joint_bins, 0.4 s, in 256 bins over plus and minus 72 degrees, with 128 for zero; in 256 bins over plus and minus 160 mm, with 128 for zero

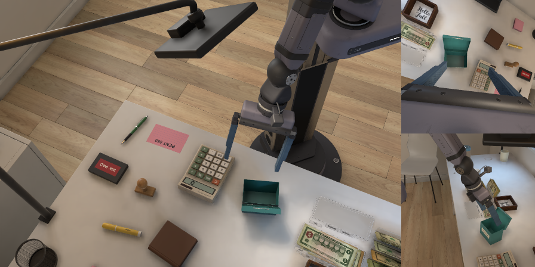R joints 58 31 118 24 7 129, 325 -406 199, 26 -33 -91, -52 -84 16, 128. Torso joints 887. Camera 782 -645 1187, -51 12 -85, 32 95 -6

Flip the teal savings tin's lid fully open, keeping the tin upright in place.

done
